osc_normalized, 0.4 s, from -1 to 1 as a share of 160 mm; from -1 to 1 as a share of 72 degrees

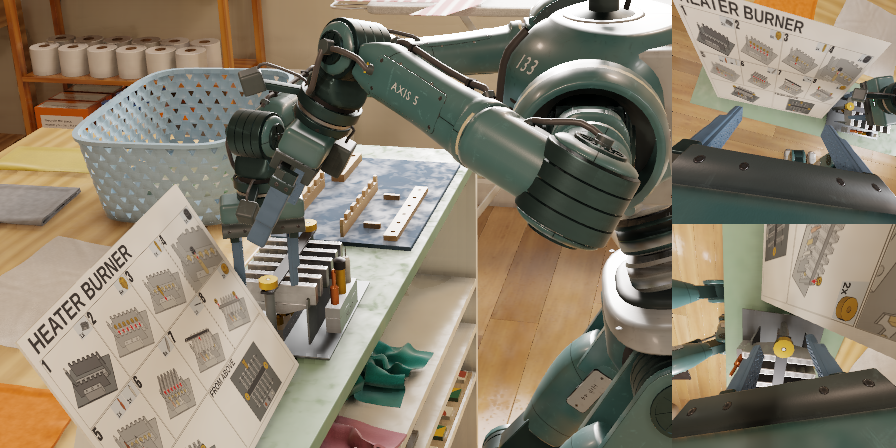R 469 104 112, 0 1 -100, 96 28 0, 60. L 386 336 312, 47 -3 -88, -7 -100 -1, 110. Base. Camera 88 1441 792, 19 -90 -40, -98 -18 -5

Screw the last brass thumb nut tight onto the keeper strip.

[-0.002, -0.006, 0.088, 0.000, 0.007, -0.287, -0.09, 0.000, 0.000, 0.000, 0.000, 0.000, 0.000, -1.00, 0.000, 0.000, 0.000]
